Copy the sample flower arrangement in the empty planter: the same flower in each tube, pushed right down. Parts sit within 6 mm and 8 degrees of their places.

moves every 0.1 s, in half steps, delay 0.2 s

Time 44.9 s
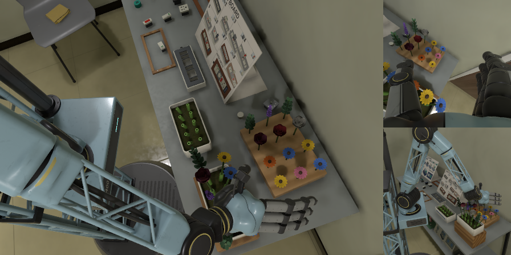C563 R520685298567560544570471435152t500408676i530590678m500590678r470590678e412551297

hold
R500498500
R500492500e500492500
R500484500e500484500
R500474500e502474500
R500468500e502466500
R500458500e500458500
R500452500e498454500
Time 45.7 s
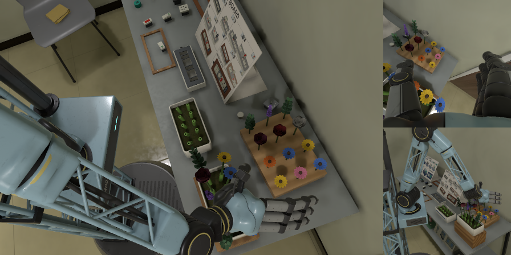C563 R520682298567560544570471434152t500408676i530590678m500590678r470590678e412548297

R500444498e494450504
R500444500e494450504
R500448500e496452502
R500454500e500454500
R500456500e502456500
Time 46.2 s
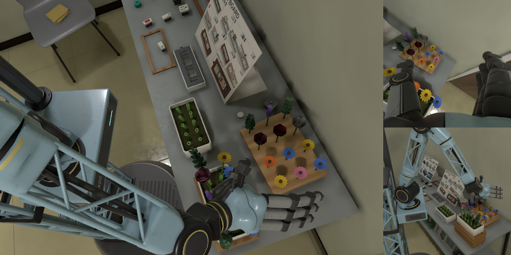C563 R520670298567560544570471434152t500408676i530590678m500590678r470590678e411536298

R500456500e500456500
R500458500e500456500
R500454500e498456500
R500456500e500456500
R500456500e500456498
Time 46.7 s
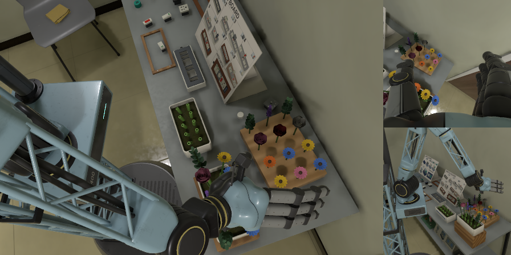C563 R520658298567560544570471434152t500408676i530590678m500590678r470590678e411525298

R500456500e500456500
R500456500e500456500
R500456500e500456500
R500458500e502456498
R500454500e500454500
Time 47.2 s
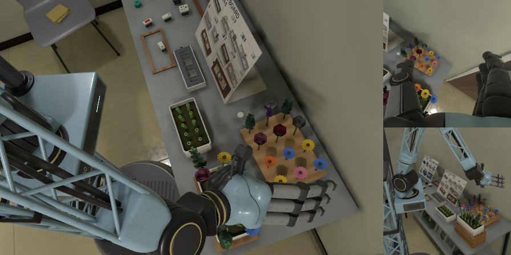C563 R520647298567560544570471434152t500408676i530590678m500590678r470590678e411514298

R500456500e502454500
R500454500e500454502
R500456500e500456500
R500456500e500456498
R498456500e500456498
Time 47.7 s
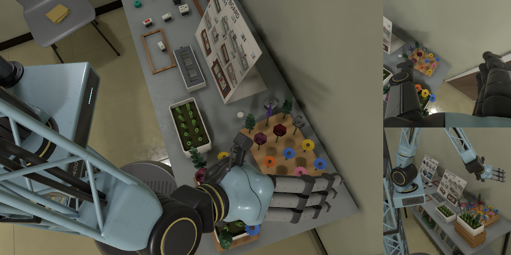C563 R520635298567560544570471434152t500408676i530590678m500590678r470590678e411501298

R500456500e500456500
R500456500e500456502
R500456500e500456500
R500454500e500456500
R500454500e500456500
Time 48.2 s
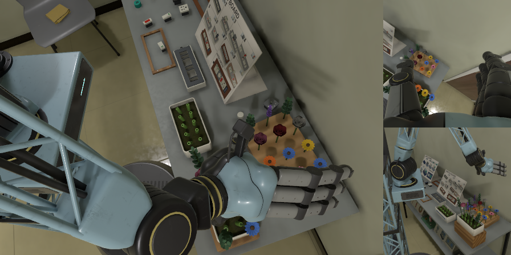C563 R520625298567560544570471434152t500408676i530590678m500590678r470590678e411492298

R500456500e502456500
R500458500e502456498
R500456500e500456498
R500456500e500456500
R500460500e504458498
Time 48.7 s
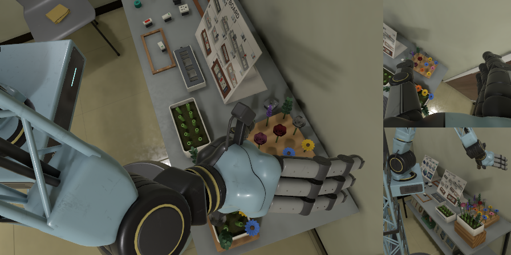C563 R520614298567560544570471435152t500408676i530590678m500590678r470590678e411481298

R500470502e510460494
R500480500e508472494
R500488500e502484498
hold
hold
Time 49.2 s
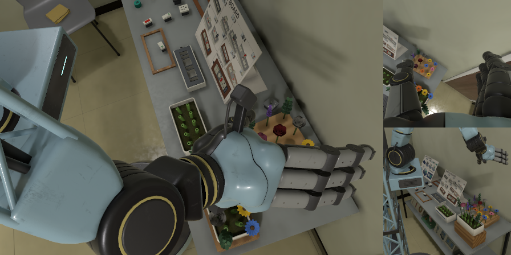C563 R520605298567560544570471435152t500408676i530590678m500590678r470590678e413471297

R500498500
hold
hold
hold
Ri500504498r500504498
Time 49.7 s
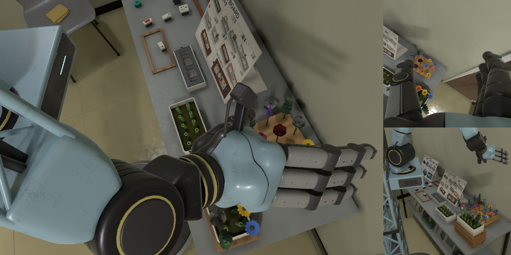C563 R520605298567560544570471434152t500408676i530590678m500590678r470590678e412470297

Ri500515493r500515493
Ri500524487r500524487
Ri500527483r500527483
Ri500520485r500520485
hold
hold
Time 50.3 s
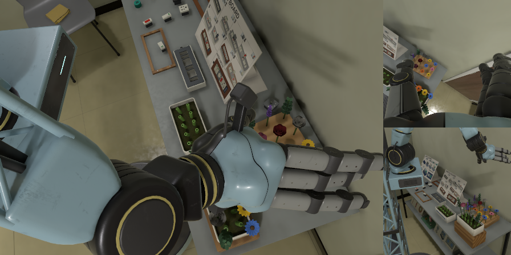C563 R520605298567560544570471434152t500407676i530613666m500590678r470613666e412470297

hold
R508514512496502508500t500501500m500499500
R519532526494502516500t500504500m500496500
R529550537489504526500t500508500m500492500
R535558539485506530500t500510500m500491500
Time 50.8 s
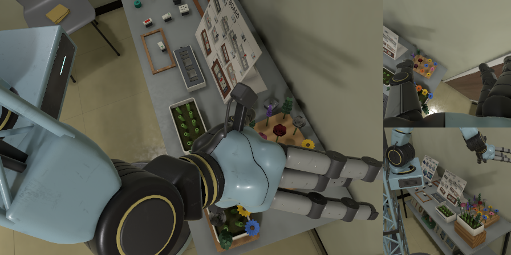C563 R521605298566561544570471434152t500408676i530624657m500590678r470624657e413470297

R533554535481508533500t500510499m500490499
R529548531479510531500t500509499m500490499
R523538523481510525500t500507500m500490500
R518532518482508518500t500506500m500490500
R514526512484506516500t500507500m500490500
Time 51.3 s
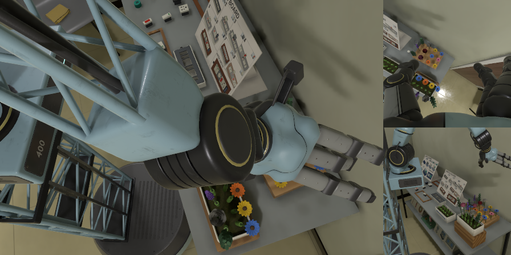C563 R528619306551580532572481433130t500421676i530624657m500575678r470624657e423473302

R514526512484506514500t500507500m500489500
R514524514484506512500t500508500m500489500
R512524514482506512500t500508499m500489500
R510522510482506512500t500508500m500489500
R510524510484506510500t500509500m500489500e532514557
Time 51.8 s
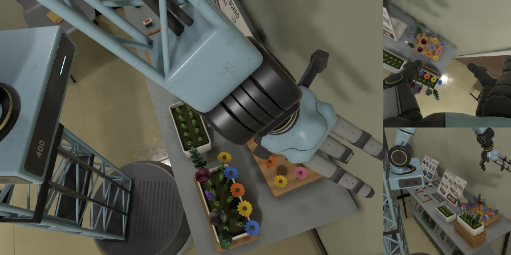C563 R532626310541590518571482432104t500431676i530624657m500559678r470624657e431476313

R512526510482506510500t500509500m500488500e532516557
R514530510480506511500t500509500m500488500e536522567
R516532512478508509500t500509500m500488500e536528583
R516534514476508507500t500509500m500489500e536532589
R514536512474506505500t500510500m500489500e535534591
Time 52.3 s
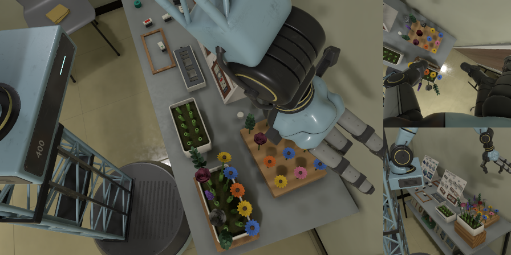C563 R535633312533594503569479431075t500443676i530624657m500541678r470624657e439480327

R514536510474504503500t500511500m500489500e531538595
R512536510474504501500t500512500m500488500e529544605
R512538510474504495500t500512500m500489500e523550615
R514538510472500491500t500512500m500495500
R512542508472498487500t500512500m500496500
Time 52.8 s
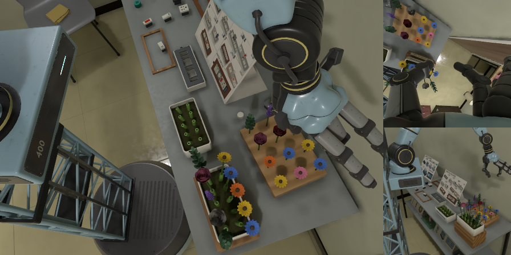C563 R539642314529594483566468433043t500457676i530624657m500524678r470624657e448488349

R512546506469494481500t500512500
R512552506469490475500t500512500
R510554504473484473500t500504499i500500501m500494498r500500501
R510554500479480471500t500510496i500497503m500483493r500497503
R508554492485476470500t500503500i500500501m500501500r500500501
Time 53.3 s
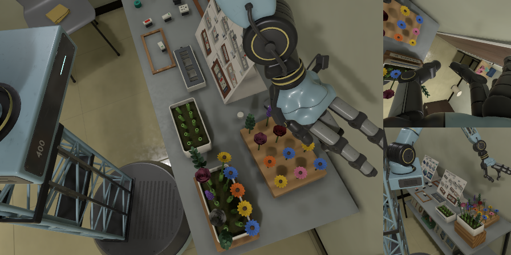C563 R543652316542583464563445445019t500475676i530624657m500517678r470624657e452505378

R506554490491472472500t500502500m500501501
R506554490499468474500t500506498i500495504m500496498r500495504
R506554490505466476500t500501501i500501499m500505502r500501499
R504554486509464480500e580546424
R504556486514464486500e582550412
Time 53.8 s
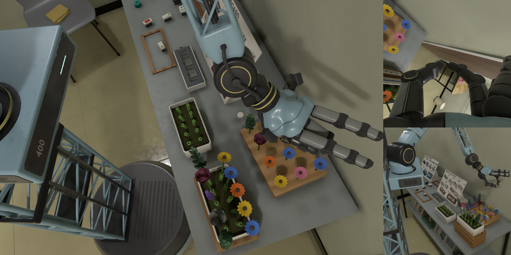C563 R546665316567567468557426464006t500481675i530623658m500510676r470623658e461521386

R504554486518464490500e581548398
R504554484522464493500e577548388
R501554480524464497500m500501500e571552380
R499556480526464501500e563552380
R499554480526466503500
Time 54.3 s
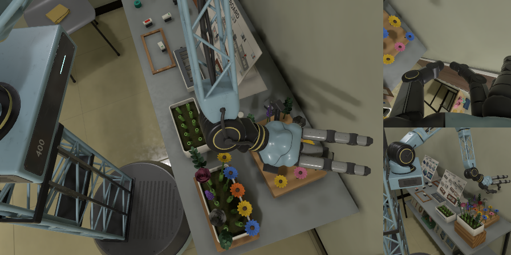C563 R548678315580560497557423472012t500481676i530624657m500516678r470624657e479533366

R499556478526466507500
R499554478526468509500
R497554476526468513500e533560397
R495556478526470515500e528562407
R495558476526472517500e524568413
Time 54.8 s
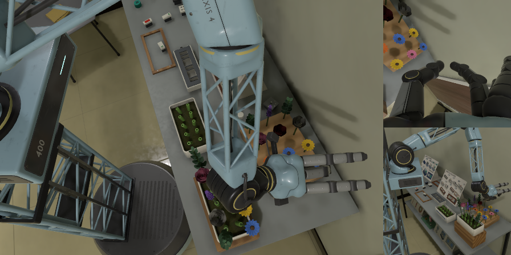C563 R548691312573560531568431474013t500481676i530624657m500517678r470625657e492546340

R493558476525474521500e520570421
R491558476525474523500e516574430
R491558476523476523500e512576436
R489560476521478525500e510586442
R485560478521478527500
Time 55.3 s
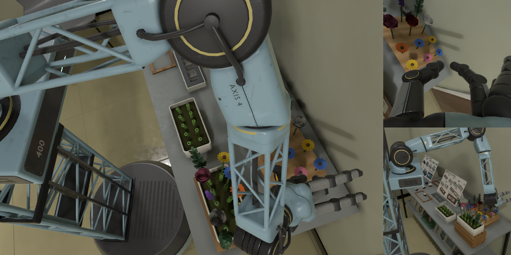C563 R547705308552561560583449479013t500481676i530625657m500517678r470625657e498562321

R481562480519478528500
R479566481517480528500
R477566481515482530500
R474568483513482530500
R472566485511484528500
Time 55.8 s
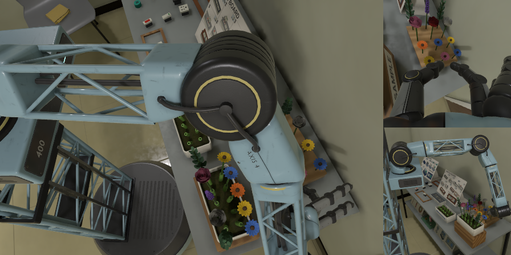C563 R542722302522558579597476491013t500481676i530625657m500517678r470625657e499590306

R474558489507488522500
R478544493504492516500
R486522496
hold
hold
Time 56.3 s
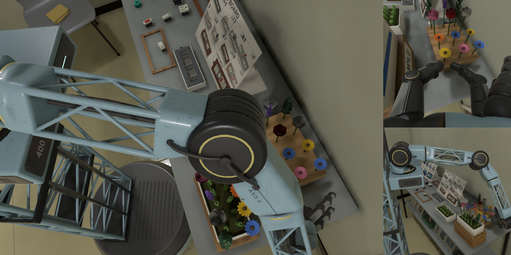C563 R535736299501554584600496501013t500481676i530625657m500517678r470625657e496607300

hold
R500502502
R502516510
R501532522
R501544532
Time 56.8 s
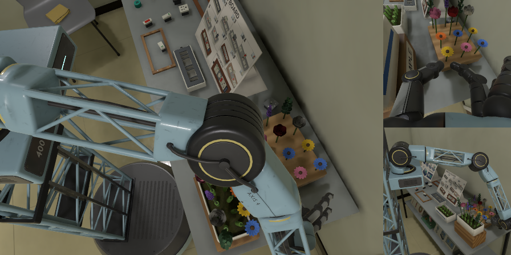C563 R534737299501554584600496501013t500481676i530625657m500517678r470625657e496608300

R501548538
R501546540
R501540542
R499530538
R501520536500502500500t500502500m500498500
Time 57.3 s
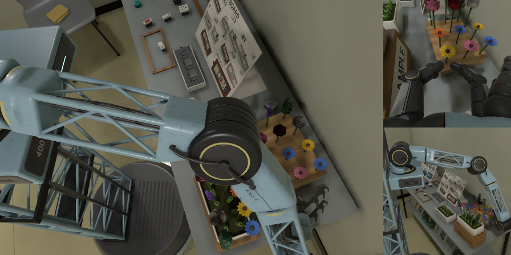C563 R535747307501554584600496502013t500481676i530625657m500517678r470625657e495615303

R501512530t500505500m500495500
R501510526t500505500m500495500
R500504516t500505500m500494500
Rt500505500m500494500
Rt500501500m500497500
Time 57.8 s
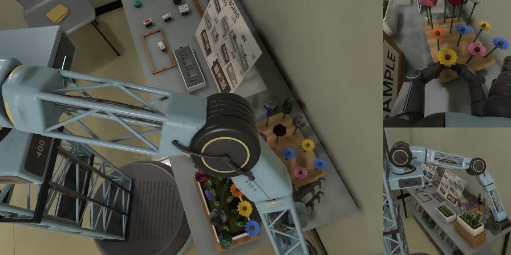C563 R535752315501554584600496501005t500484676i530625657m500513678r470625657e495618307

Rt500503498i500498502m500495497r500498502
Rt500505497i500493506m500492495r500493506
R500490502m500493496
R500472500t500506498i500492506m500492497r500492506
R500450500i500492506r500492506
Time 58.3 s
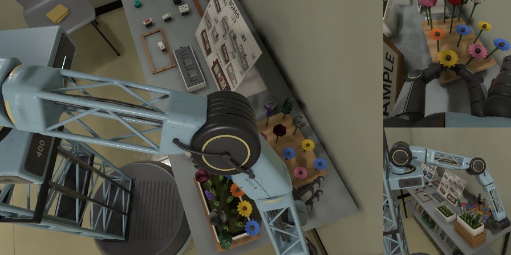C563 R535752316501554584600496501001t500486676i530622659m500511678r470622659e495618308

R500434500i500492506r500492506
R500430500i500492505r500492505
R500430500i500492505r500492505
R500446498i500493504r500493504
Ri500493504r500493504
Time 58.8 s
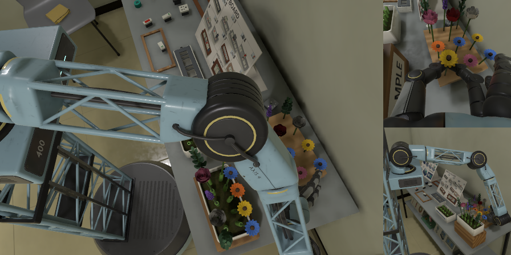C563 R535740317502554584600496500000t500487676i530610668m500511678r470610668e498606311

R500494500
hold
hold
R498476506500506502500
R498452516498514502500
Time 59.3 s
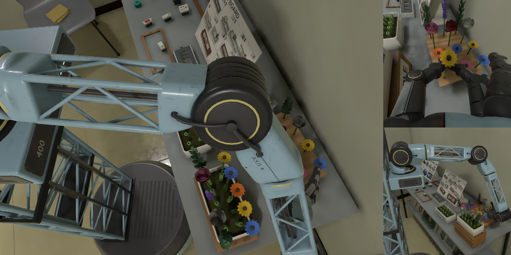C563 R535733316502554584600496501000t500487676i530601674m500511678r470601673e499600312

R497430538498524504500e507410544
R494424558498532506500
R492428572498536508500
R490438576498538508500
R486450576500538506500
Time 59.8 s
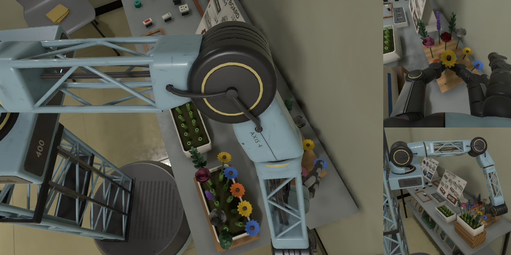C563 R535721323513555582599499485000t500488676i530601674m500511678r470601674e500584319

R486456574500538506500
R484462570500538508500e483428552
R482466571502538508500e483440552
R478472569502538508500
R476476567502540506500
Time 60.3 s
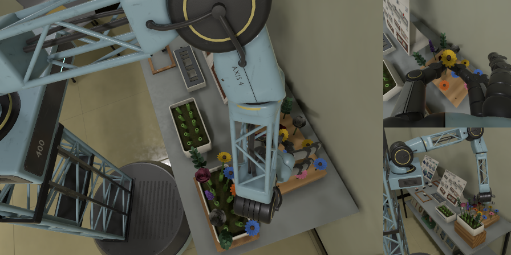C563 R532708341536558573588504453000t500488676i530601674m500510678r470601674e497561332

R474478565502540506500
R470482565502540506500e480462557
R468486565502538508500e478470563
R464490563502538508500
R460494557502540506500
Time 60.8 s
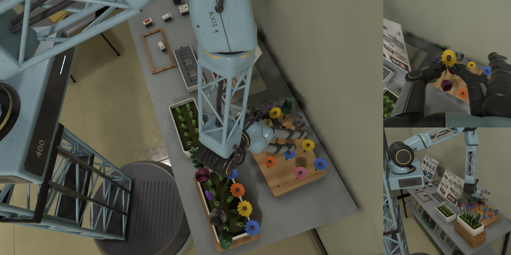C563 R526702358555559559567510426000t500488675i530600674m500510678r470601674e493549344

R453496551504540504500
R447504545504540504500
R445508542504540506500e484510562
R443514534504540506500
R441516524504540504500
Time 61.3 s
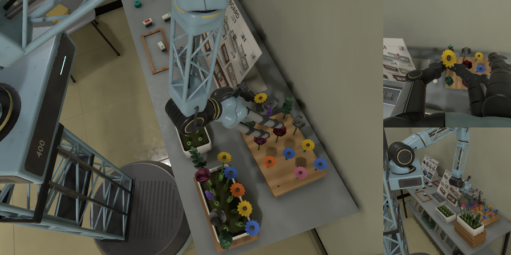C563 R516701371569561539538516409000t500488675i530600674m500510678r470600674e488546358

R438520514504540504500
R436522508506540504500
R438524502506540504500e497542536
R440526496506540502500
R440526490506538502500
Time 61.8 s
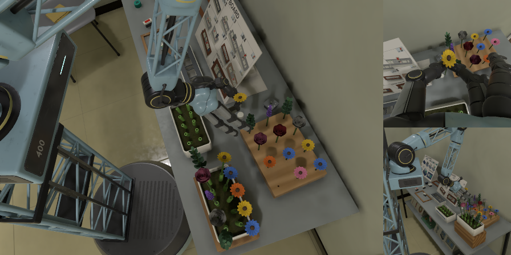C563 R501705376575564517504521402000t500488675i530600674m500510678r470600674e486552370

R440528484506540502500
R441528480506540504500
R439530478506540502500
R441530474506538502500e508558502
R439532470506538502500e508560500
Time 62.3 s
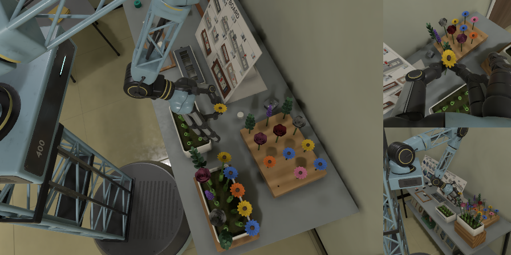C563 R485712372575566494470526408000t500488675i530600674m500510678r470600674e487564374

R439532466508540502500e510564490
R437534462506540500500e514566486
R435534454506540500500e513572478
R433536450506540500500e511576474
R430538444506538500500e511576470
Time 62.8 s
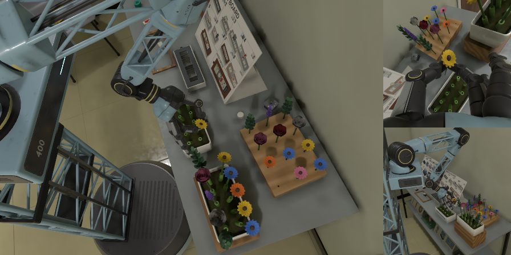C563 R470720364569568474441531425000t500488675i530600674m500510678r470600674e490580373

R434536444506534500500
R445528451504526500500
R459522463502518500500
R479512479
hold
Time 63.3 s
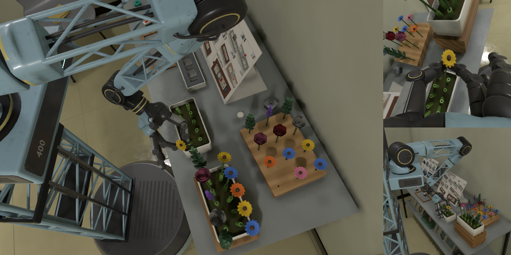C563 R453729349558569457421534449000t500488675i530600674m500510678r470600674e492600365

R500500500500500500500
hold
hold
R500508512
R501516524
R501520530
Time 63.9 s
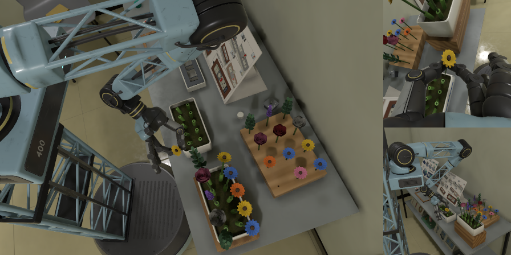C563 R451730347557569456420535451000t500488675i530600674m500510678r470600674e492601364

R503520526
R502520516
R502518510
R504516508
R504514508
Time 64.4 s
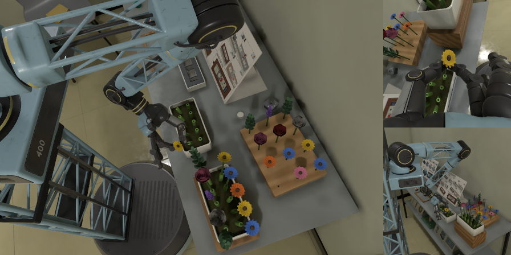C563 R451735353557569456420534451000t500488675i530600674m500510678r470600674e491604367

R502510504502500500500
hold
hold
hold
R502510504
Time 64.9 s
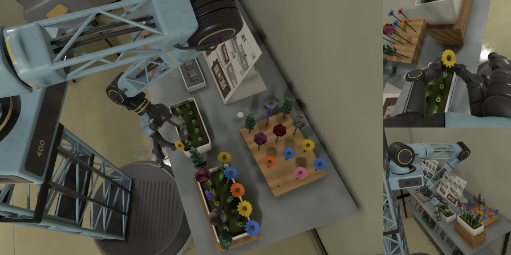C563 R452738355557570456420535451000t500488675i530600674m500510678r470600674e490606368

R504520508
R504526510
R504522510t500503499m500494498
Rt500501499m500498499
R500502502500500500500t500499500m500501500
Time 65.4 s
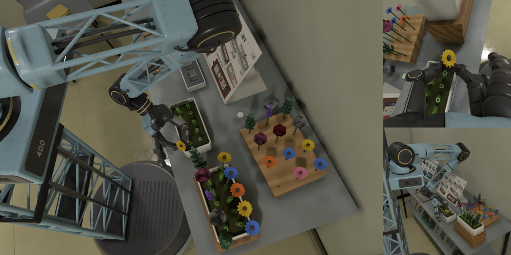C563 R453742356557570456420535451000t500488675i530600674m500510678r470600674e490608368

R498498500
Rt500499500m500501500
Rt500499500
Rt500496500m500503500
Rt500495500i500508495m500505500r500508495
Ri500516490m500504500r500516490
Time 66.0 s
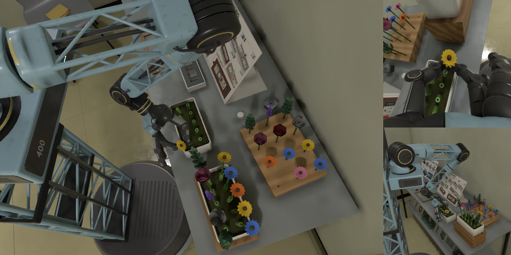C563 R453742357557570456420535451003t500486676i530600674m500512678r470600674e489609369

Ri500516489r500516489
R494492506i500514490r500514490
R484482514i500510493r500510493
R475470521i500507495r500507495
R471464525
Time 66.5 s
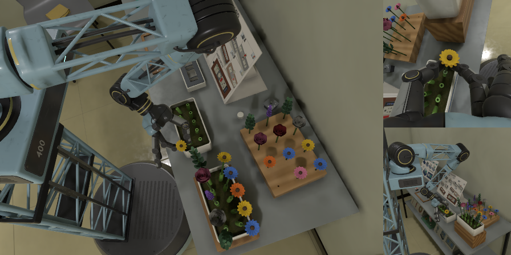C563 R452742357557570456420535451012t500481676i530617663m500517678r470617663e489609369

R467454521i500501499r500501499
R464442515
R466438507
R474444503
R496458500498498500500
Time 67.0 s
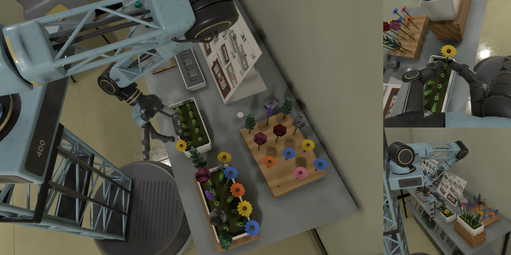C563 R444730362557570456420535451012t500481676i530624657m500517678r470624657e488603374

R520474505496494500500
R552484511490488502500
R575486518486480502500
R589486522484472504500
R589488522482468504500
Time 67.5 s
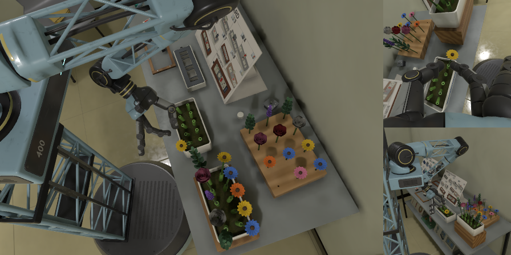C563 R446722363558569457422533447012t500481676i530624657m500517678r470624657e489596374

R585492518480466505500
R581496518480466505500
R579502520480466505500
R577506520482466504500
R577516520482468502500
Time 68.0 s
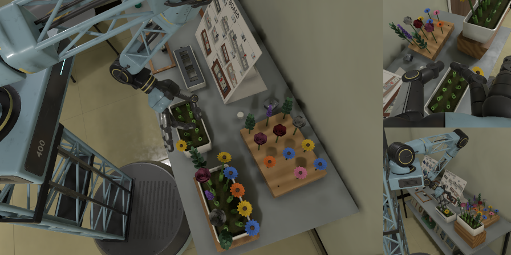C563 R468720369567565463438519424012t500481676i530624657m500517678r470624657e488582376

R577528518480468501500
R575544518482468500500
R570554514484470500500
R556554506488476500500
R538546501490484500500
